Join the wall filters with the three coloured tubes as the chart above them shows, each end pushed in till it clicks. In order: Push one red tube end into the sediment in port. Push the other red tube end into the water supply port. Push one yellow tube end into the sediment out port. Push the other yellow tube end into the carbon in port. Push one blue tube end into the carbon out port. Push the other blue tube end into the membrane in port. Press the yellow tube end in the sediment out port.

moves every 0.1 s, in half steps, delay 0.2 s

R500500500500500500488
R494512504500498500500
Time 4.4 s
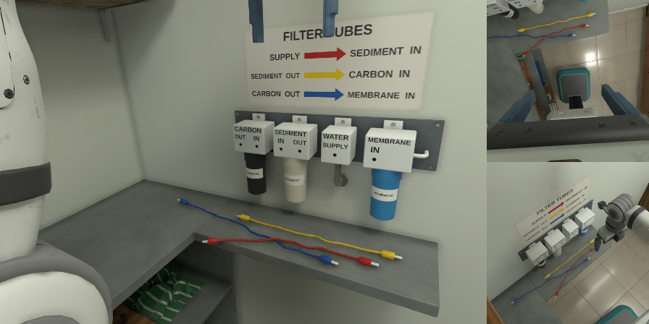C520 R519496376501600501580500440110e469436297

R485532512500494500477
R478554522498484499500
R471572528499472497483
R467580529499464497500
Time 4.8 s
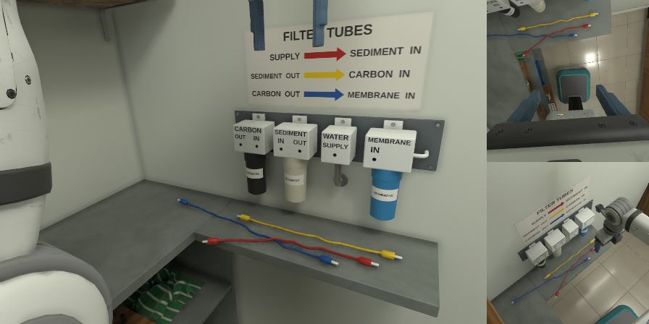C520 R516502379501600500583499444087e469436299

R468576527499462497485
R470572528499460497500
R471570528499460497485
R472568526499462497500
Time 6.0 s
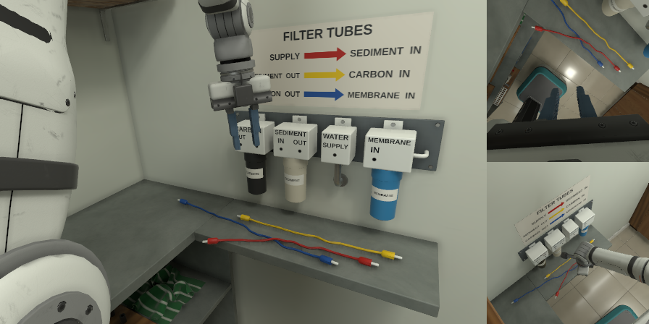C520 R498548396508600501596492527028e470442319

R475562525501460498500
R475564525501462496500
R474564527503462497500
R472562526503460499500
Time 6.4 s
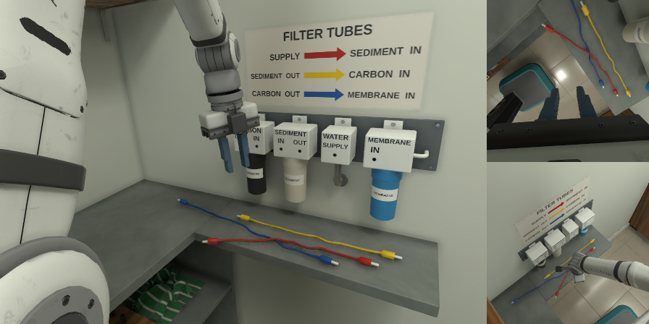C520 R492561402510599504584490553028e470446328

R473562525503460499500
R475564525503462497500
R474566527503462497500
R472566526503460499500
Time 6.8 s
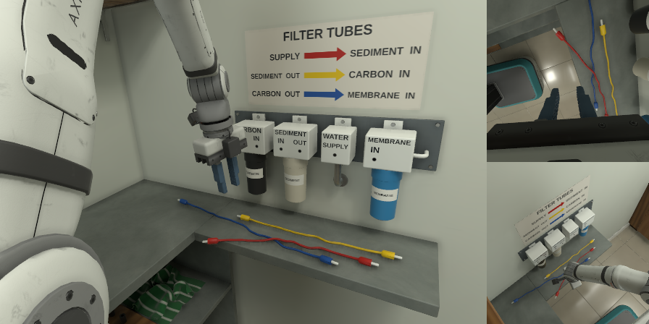C520 R487575408510599508565488575028e469452338

R472566526503460499500
R471566528503460497500
R471568528503462497500
R471572528504462499500
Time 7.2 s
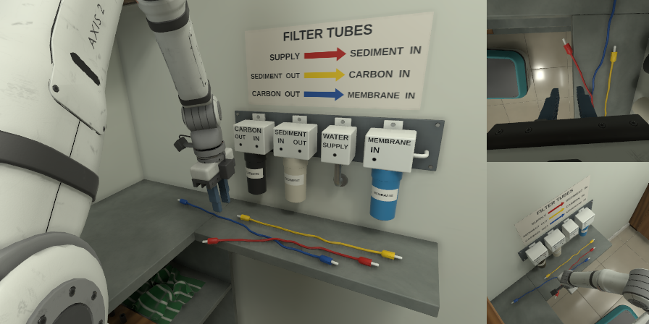C520 R481590414509599512540485591028e468460348

R471574528504462499500
R476566526503470499500
R483554520502482501500
R490534511502490501500
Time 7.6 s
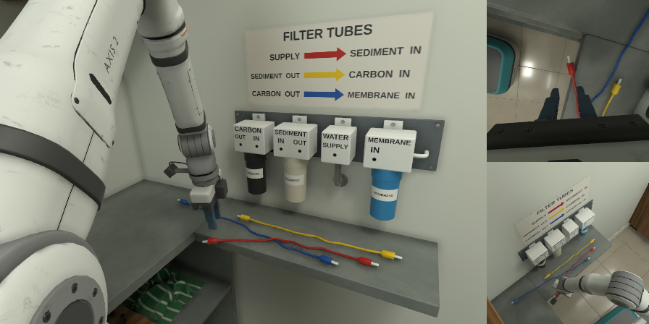C520 R475605420506599516515483597028e466470358

R497514503
hold
hold
R501500498
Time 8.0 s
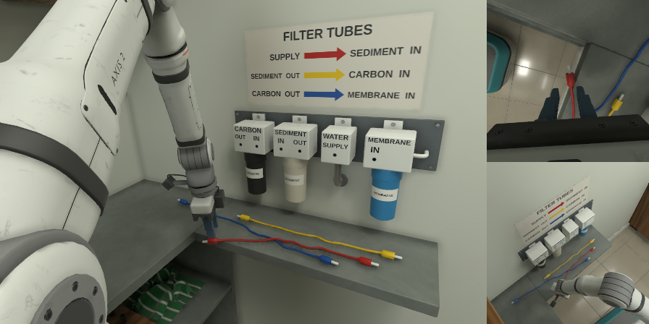C520 R474609421505598517510483598028e466474361

R498504499507498504500
R498508499513496504500
R500512500518496502500
R499514502522498499500
R499516502522498497500
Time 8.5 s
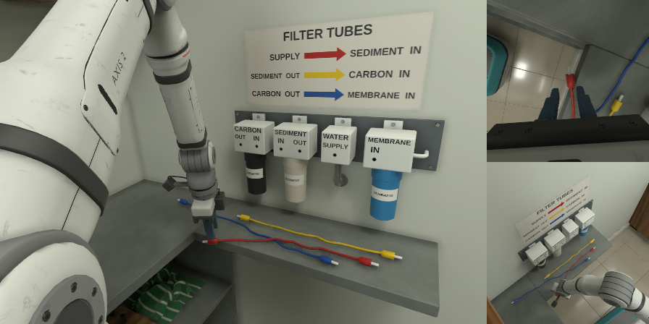C520 R473611421503597523509477597028e467474361

R499518504522496497500
R498518506523496495500
R498516506525498496500
R500514506522498497500
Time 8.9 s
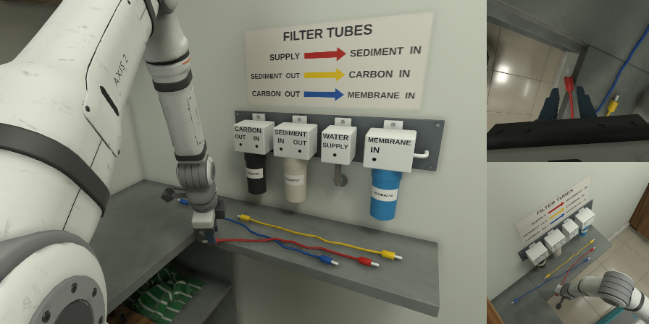C520 R473615422504592539506461592028e467476363

R500516506518498498500
R501514509515498499500
R499514508511498499500
R500510506506500500500
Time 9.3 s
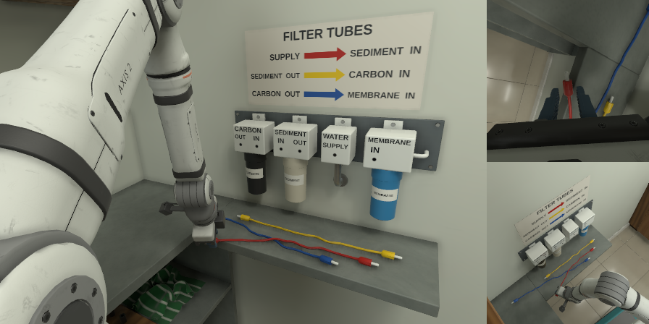C520 R473618423505585552504448585028e467480365

R501506504
R501504503
hold
hold
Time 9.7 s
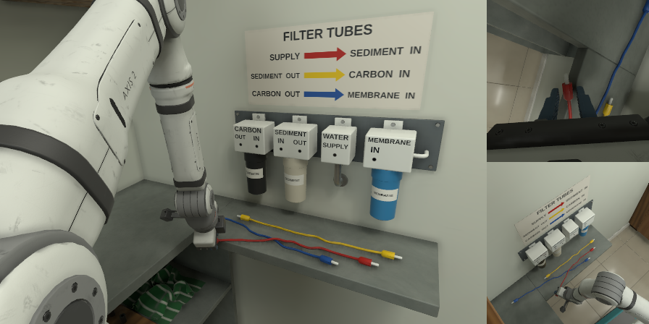C520 R473620425505583556504444583028e468482367

R500500500500500500472
hold
hold
hold
hold
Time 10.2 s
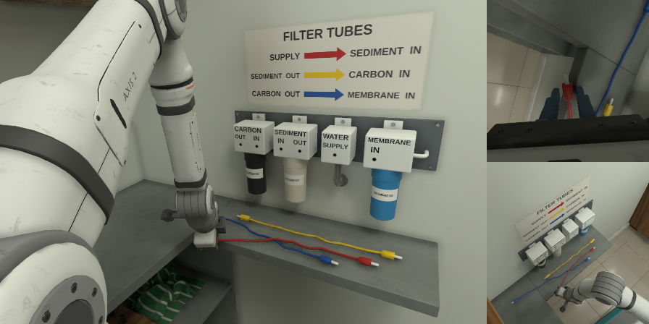C520 R473620425505583556504444583018e468482367

hold
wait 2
R501478498494500500500
R504454501485500501500
R509438510474500502500
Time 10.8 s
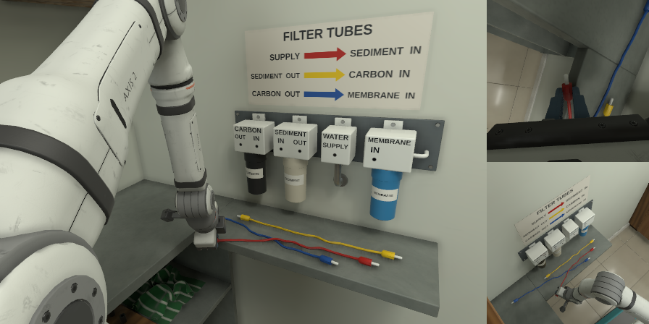C520 R473620425505583555504445583014e468481366

R518432517466502501500
R520432522461502504500
R518434523461502508500
R515434524461502510500
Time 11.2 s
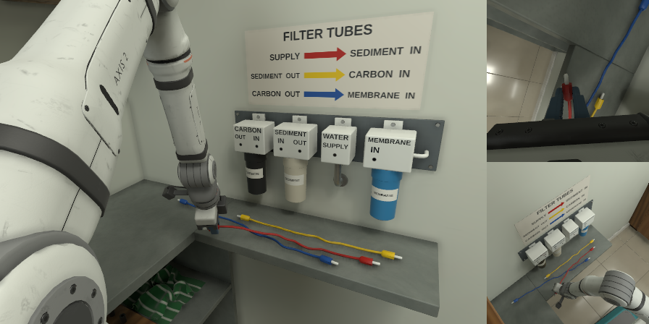C520 R476607427504593537505463593014e468471359

R514430526461504508500
R518418529466512507500
R519410530475518506500
R525412525485526506500
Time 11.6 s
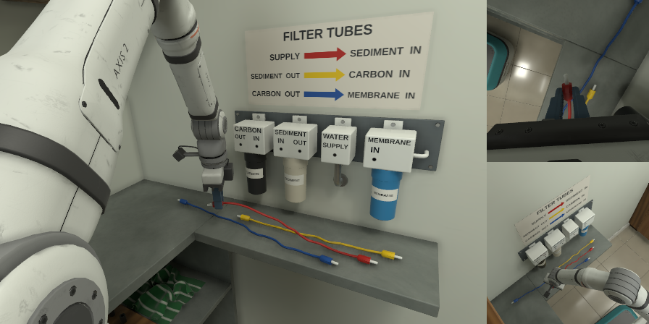C520 R479592433499599510509490599014e470471359

R528420518495534503500
R528436510499538502500
R528450503501538503500
R528464499501538503500
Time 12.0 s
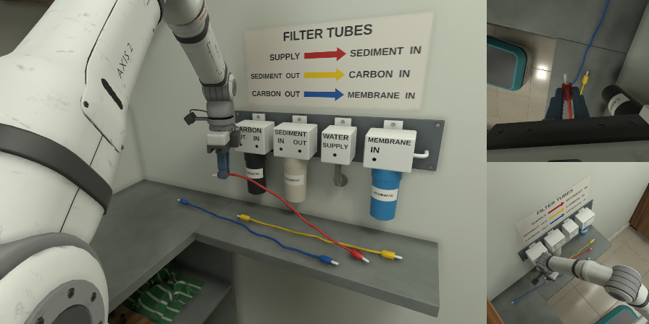C520 R485574438497600502530499595014e473469356

R526472498502540501500
R525478494500540500500
R524482491500540500500
R524486491502538501500
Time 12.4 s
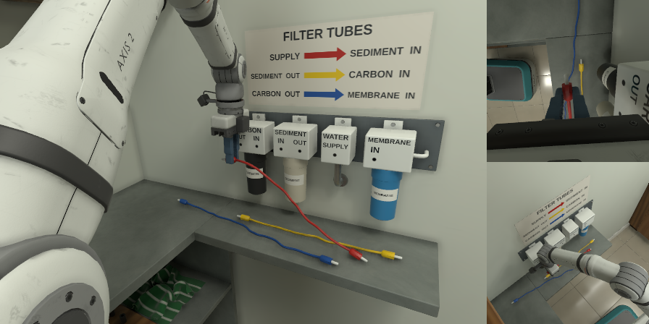C520 R490566437496600504556499583014e475466353

R525488489502538501500
R525492487499540502500
R523494487499540502500
R522496486500538500500
